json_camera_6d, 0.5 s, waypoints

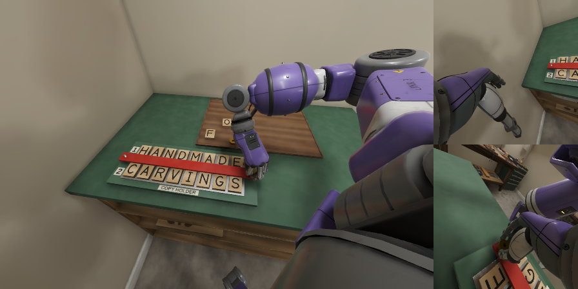R 110 79 457, 1 68 73, 43 66 -62, 19, tips 15 30 124, 25 64 125, 6 63 124, -10 40 62. L -397 101 178, 0 68 73, 64 56 -52, 96, tips 15 12 123, 21 -106 124, 4 -106 125, -13 -107 122. Base. Head -40 47. Camera 446, 0 -68 -73
{"right": {"position": [0.110, 0.079, 0.457], "rotation": [0.903, -0.318, 0.291, 0.431, 0.657, -0.619], "gripper": 0.019, "thumb": [0.015, 0.030, 0.124], "index": [0.025, 0.064, 0.125], "middle": [0.006, 0.063, 0.124], "ring": [-0.010, 0.040, 0.062]}, "left": {"position": [-0.397, 0.101, 0.178], "rotation": [0.765, -0.472, 0.439, 0.644, 0.559, -0.523], "gripper": 0.096, "thumb": [0.015, 0.012, 0.123], "index": [0.021, -0.106, 0.124], "middle": [0.004, -0.106, 0.125], "ring": [-0.013, -0.107, 0.122]}, "base": [0.000, 0.000, 0.000], "head": [-0.701, 0.822]}

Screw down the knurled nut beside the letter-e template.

{"right": {"position": [0.111, 0.079, 0.457], "rotation": [0.836, 0.399, -0.376, -0.549, 0.611, -0.571], "gripper": 0.004, "thumb": [0.016, 0.040, 0.121], "index": [0.023, 0.057, 0.124], "middle": [0.006, 0.059, 0.124], "ring": [-0.010, 0.041, 0.058]}, "left": {"position": [-0.397, 0.101, 0.178], "rotation": [0.765, -0.472, 0.438, 0.644, 0.559, -0.523], "gripper": 0.096, "thumb": [0.015, 0.012, 0.123], "index": [0.021, -0.106, 0.124], "middle": [0.004, -0.106, 0.125], "ring": [-0.013, -0.107, 0.122]}, "base": [0.000, 0.000, 0.000], "head": [-0.700, 0.822]}
